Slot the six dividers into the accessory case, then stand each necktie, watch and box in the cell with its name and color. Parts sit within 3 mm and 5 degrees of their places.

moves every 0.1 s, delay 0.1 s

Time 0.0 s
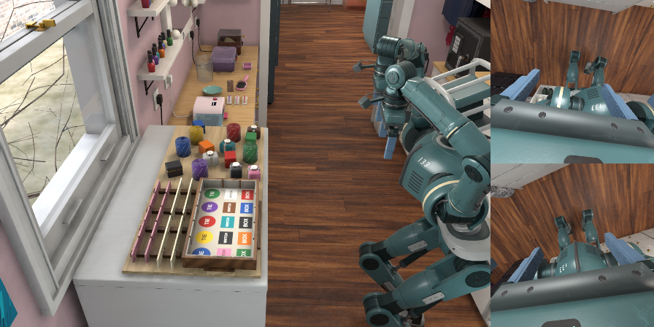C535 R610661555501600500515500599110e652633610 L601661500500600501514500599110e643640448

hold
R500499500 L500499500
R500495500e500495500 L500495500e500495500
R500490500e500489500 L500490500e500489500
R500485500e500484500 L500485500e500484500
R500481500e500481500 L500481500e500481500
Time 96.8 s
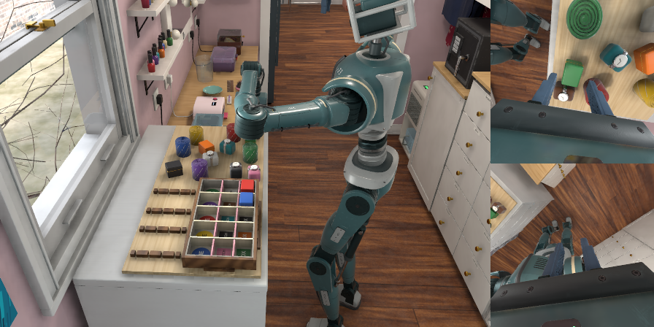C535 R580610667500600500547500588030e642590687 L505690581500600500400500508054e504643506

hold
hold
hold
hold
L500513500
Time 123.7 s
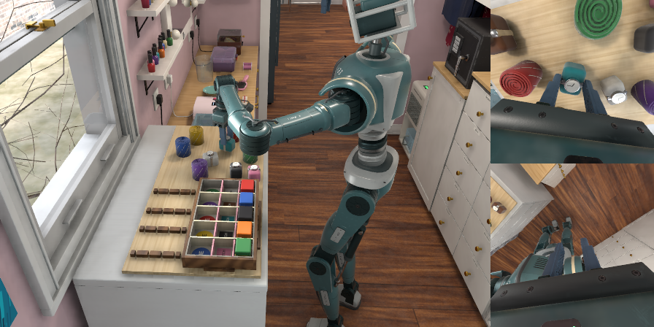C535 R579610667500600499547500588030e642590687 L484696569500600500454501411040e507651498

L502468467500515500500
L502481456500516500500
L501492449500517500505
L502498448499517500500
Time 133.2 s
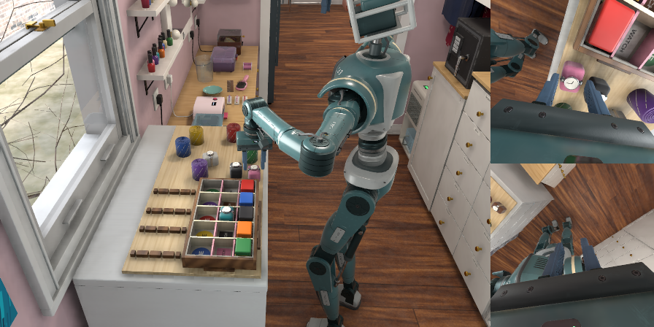C535 R580610666500600499547500588030e642590687 L507699527499600500400499491047e545644462

hold
hold
L500500500500500500489
hold
hold
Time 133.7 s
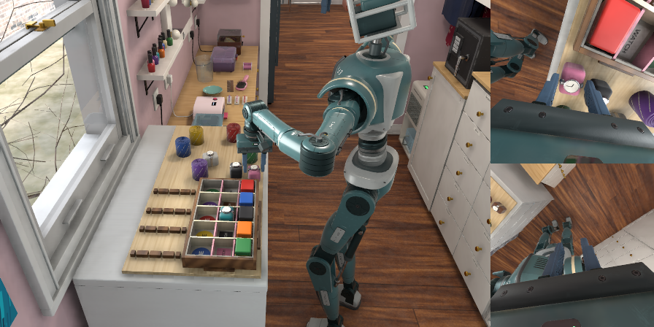C535 R580610667500600499547500588030e642590687 L507701527499600500400499491047e545643462

hold
L500498500
L500487500500500500495
L500473498
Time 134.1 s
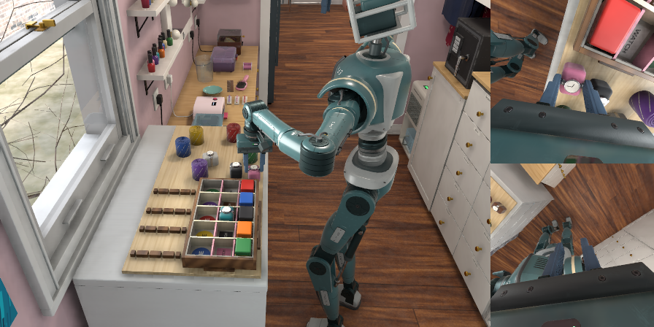C535 R580610667500600499547500588030e642590687 L507701527499600500400499491040e545643462

L498463490500501500500
L495459480500502499500e509502495
L492469466500502499500e519502493
L489483455500502500500e527500491
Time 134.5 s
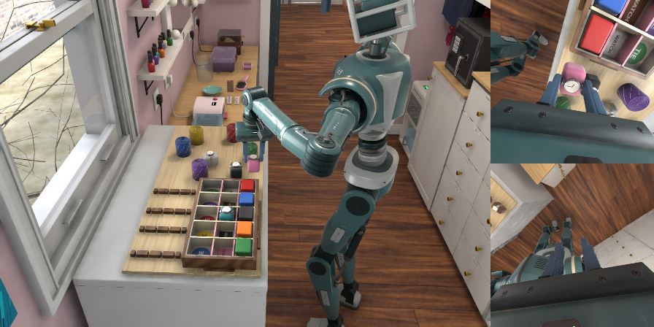C535 R580610667500600499547500588030e642590687 L506686523500600500400500493039e548643461

L488494449500502500500e530500491
L488498449500502500500
L487499448499502501500
L487500448499502501500
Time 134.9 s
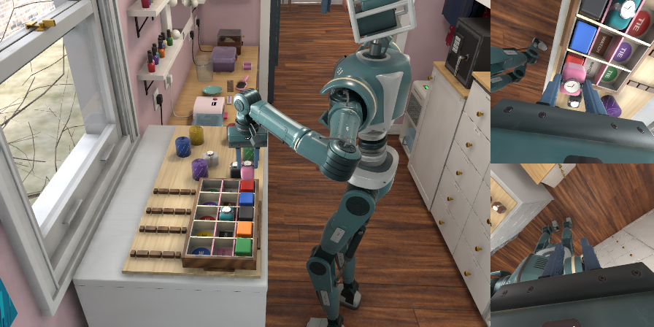C535 R580610666500600499547500588030e642590687 L501682502500600501400500496039e559643457

L487500448499502500500
L487500448499502500500
L487500447500503501500e505502499
L487500448500503501500e500503500
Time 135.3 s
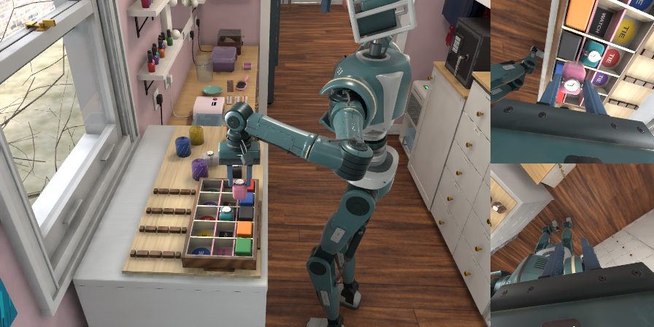C535 R580610666500600499547500588030e642590687 L495682480500600500400500499040e565642456

L487499448499502500500e494499501
L487500448499502500500e490500501
L487501449499502501500
L487503452499502501500
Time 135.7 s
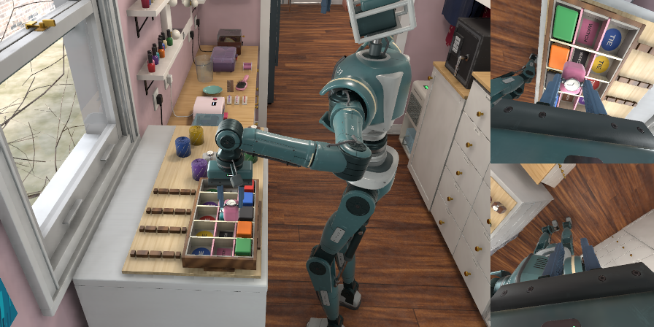C535 R580609667500600499547500588030e642590687 L490682457500600501400500502039e564643456

L490507463499502500500
L492509476
L496506488
hold
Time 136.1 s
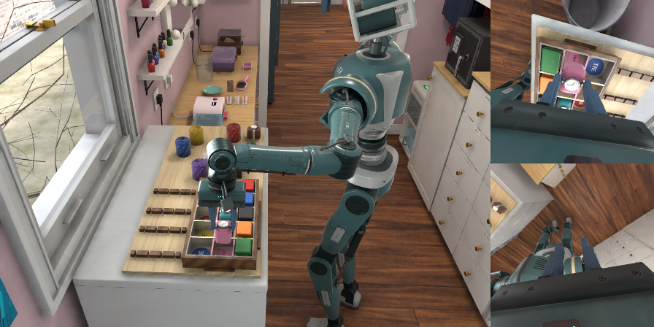C535 R579610666500600499547500588030e642590687 L486684441500600500400500504039e558642457

hold
hold
hold
hold
L499511500500501500500
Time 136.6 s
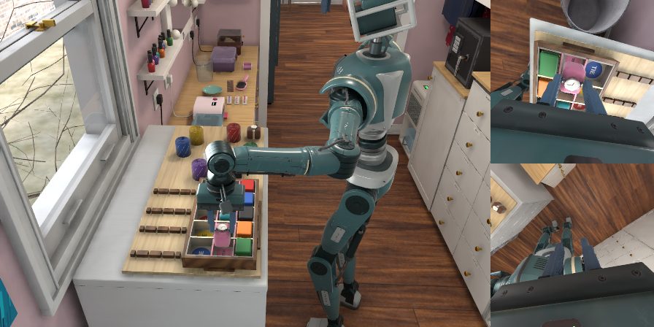C535 R579610667500600499547500588030e642590687 L485685440500600500400500504039e558642457

L499523500
L499528500
L500526500e501506499
L500519500e501505500
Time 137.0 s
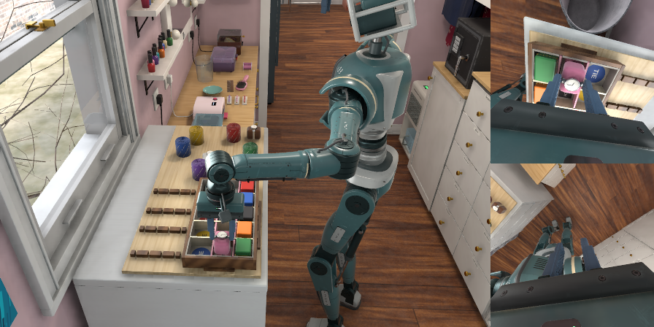C535 R579610666500600499547500588030e642590687 L485693440500600500400500505039e559642457

L500512500
L500505500
L500504501500500500510
L500504501500500500504
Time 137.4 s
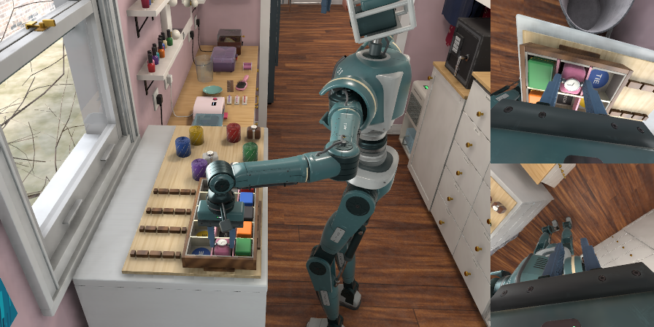C535 R580610667500600499547500588030e642590687 L485698440499600500400499505040e559643457

L500503501
L500496500
L501490500
L501483501
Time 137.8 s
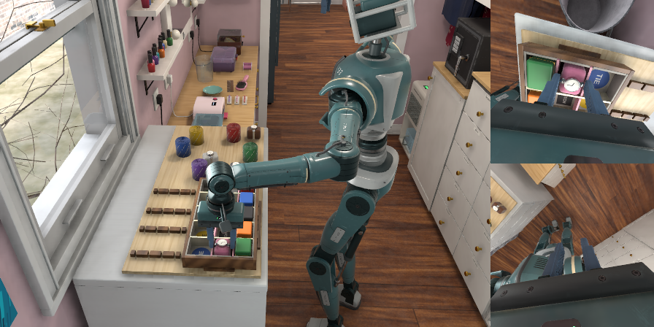C535 R579610666500600499547500588030e642590687 L485698440499600500400500505044e559643457

L500477506
L501478522
L503484539500499500511
L504491549e507502498
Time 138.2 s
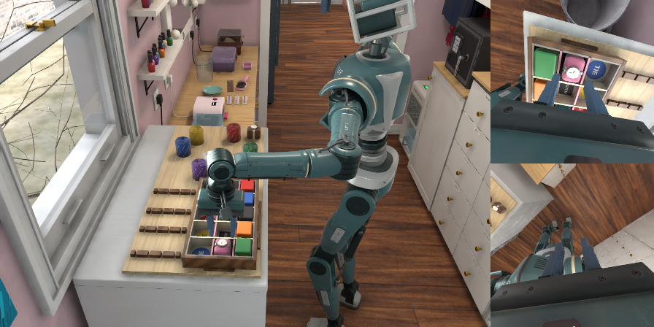C535 R579610666500600500547500588030e642590687 L485690444499600500400499505044e560642457

L504496551501498499500
L503499552
L504501552
L504500551500499500500
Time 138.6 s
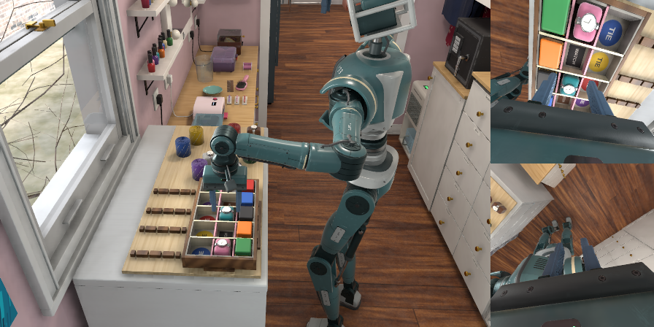C535 R580610666500600500547500588030e642590687 L487688465500600500400500503055e562643457

L504500551500498500500
L503500551501498500500e486504503
L503500552e483504504
L503500551501499499500e479504505
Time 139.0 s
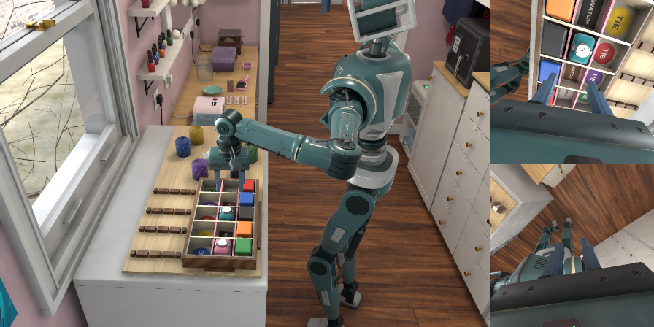C535 R580610667500600499547500588030e642590687 L489688488499600500400499501055e558643458

L504500551
L504500551500498500500
L504501550500498500500
L503502550
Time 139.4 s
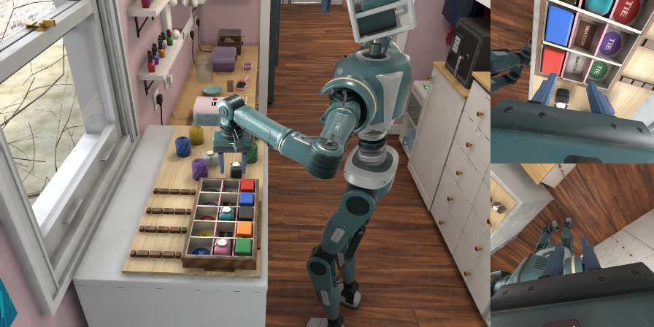C535 R580610666500600500547500588030e642590687 L491687510500600500400500499055e547644461

L503503548501499500500
L502506536
L502508524501499500500
L501506511
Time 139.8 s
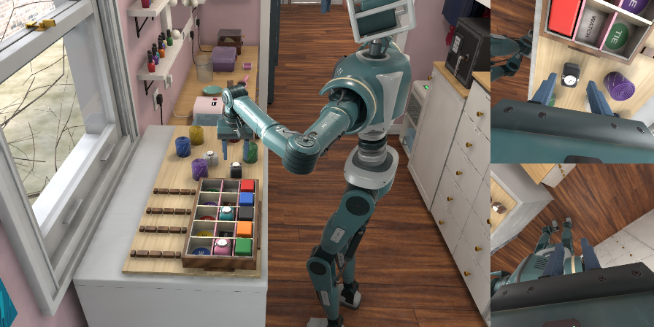C535 R579610667500600499547500588030e642590687 L492689529499600500400499497055e535645467

L500503503
L500501500
hold
L500502500
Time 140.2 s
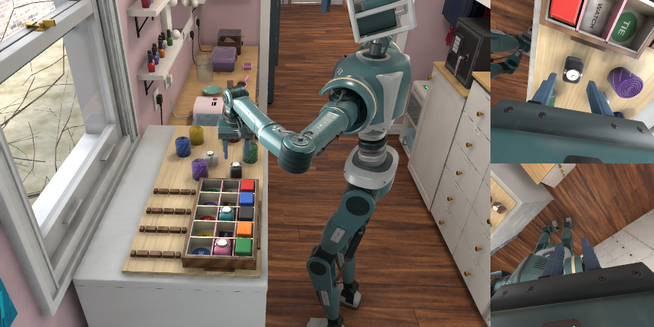C535 R580610666500600499547500588030e642590687 L492691532500600501400500497055e533646469

L500512499499500499500
L499523499
L499524500
L500517500
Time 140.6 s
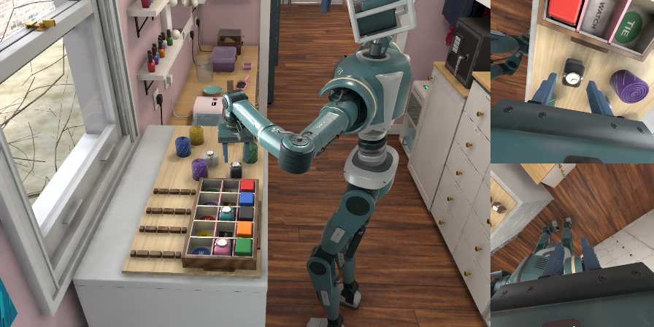C535 R580610667500600499547500588030e642590687 L492696532501600500400501497055e533646469

L500509500
hold
L500501500
L500500500500500500481
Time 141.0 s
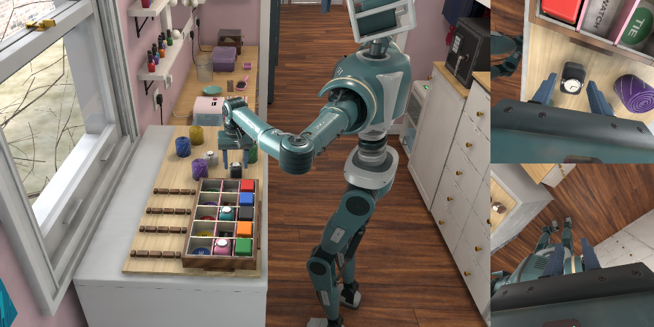C535 R580610667500600499547500588030e642590687 L492701532500600500400500497055e533647469

hold
hold
hold
hold
